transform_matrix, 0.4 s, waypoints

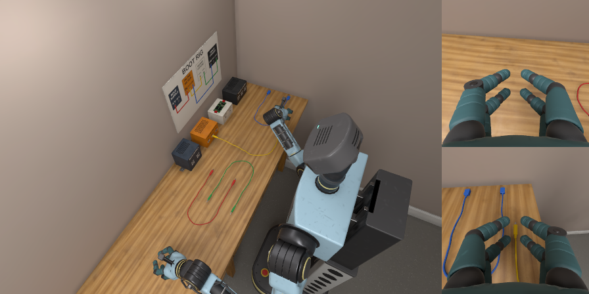R 354 -554 896, -4 -80 -60, -100 5 0, 16, tips 19 -16 131, 19 16 131, -19 16 131, -19 -16 131. L 472 396 954, 79 6 -62, 8 -100 0, 16, tips 19 16 131, 19 -16 131, -19 -16 131, -19 16 131. Base. Camera 103 440 1945, 35 -48 -80, -87 -49 -8
right matrix: -0.031 -0.999 -0.040 0.354 -0.595 0.051 -0.802 -0.554 0.803 -0.001 -0.596 0.896; gripper: 0.016; thumb: 0.019 -0.016 0.131; index: 0.019 0.016 0.131; middle: -0.019 0.016 0.131; ring: -0.019 -0.016 0.131
left matrix: 0.613 0.084 0.786 0.472 0.054 -0.996 0.064 0.396 0.788 0.003 -0.615 0.954; gripper: 0.016; thumb: 0.019 0.016 0.131; index: 0.019 -0.016 0.131; middle: -0.019 -0.016 0.131; ring: -0.019 0.016 0.131
base: 0.000 0.000 0.000

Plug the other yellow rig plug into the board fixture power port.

right matrix: -0.026 -0.998 -0.054 0.353 -0.420 0.060 -0.906 -0.560 0.907 -0.001 -0.421 0.876
left matrix: 0.613 0.084 0.786 0.472 0.055 -0.996 0.064 0.396 0.788 0.004 -0.615 0.954; middle: -0.019 -0.017 0.131; ring: -0.019 0.017 0.131
